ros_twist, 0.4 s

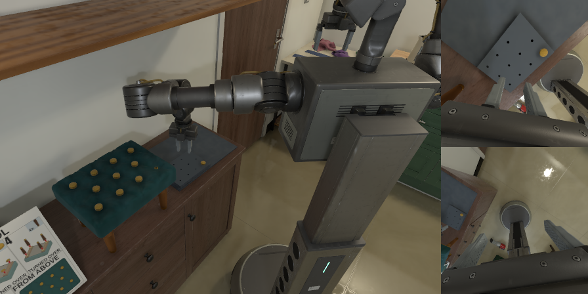R 381 -70 581, 0 0 -100, 0 -100 0, 110. L 316 502 152, 0 0 -100, -31 -95 1, 37. Base. Camera -652 525 970, 76 -14 -64, -14 -99 6

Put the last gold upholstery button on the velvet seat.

right_twist: {linear: {x: 0.000, y: 0.000, z: 0.000}, angular: {x: 0.00, y: 0.00, z: 0.00}}
right_gripper: {position: 0.110}
left_twist: {linear: {x: 0.067, y: -0.164, z: -0.155}, angular: {x: 0.00, y: 0.00, z: 0.00}}
left_gripper: {position: 0.037}
cmd_vel: {linear: {x: 0.000, y: 0.000}, angular: {z: 0.000}}
